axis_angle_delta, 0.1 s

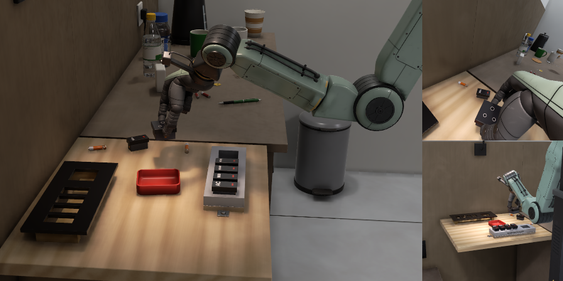R 695 -18 108, 31 14 -94, 41 -91 0, 28, tips 20 24 148, 19 89 150, 8 53 77, -13 51 68. Base. Camera 393 1212 625, 14 -90 -40, -99 -16 2

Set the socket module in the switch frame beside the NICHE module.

position: -3.3 -0.5 0.0; rotation: 0.00 0.00 1.00 15.5; gripper: 1.3; thumb: 0.2 2.5 -0.6; index: 0.4 -2.5 -0.6; middle: 0.0 0.0 0.0; ring: 0.0 0.0 0.0
base: 0.0 0.0 0.0
